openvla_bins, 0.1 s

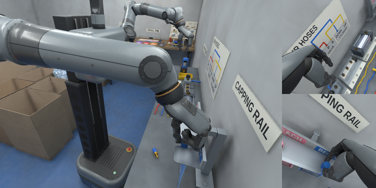R 120 125 380, -4 86 51, 89 27 -37, 8, tips 17 28 123, 25 60 124, 6 44 74, -13 40 66. L 272 -287 921, -4 86 51, -75 -37 56, 13, tips 17 -26 124, 25 -67 125, 6 -44 75, -13 -40 67. Base. Camera 1358, 3 -86 -51

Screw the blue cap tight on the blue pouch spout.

127 128 129 127 147 139 0 128 124 129 128 131 129 128 128 128 128 128 128 128 128 128 128 128 128 35 128 128 128 128 128 128 128 128 128 128 128 128 128 128 128
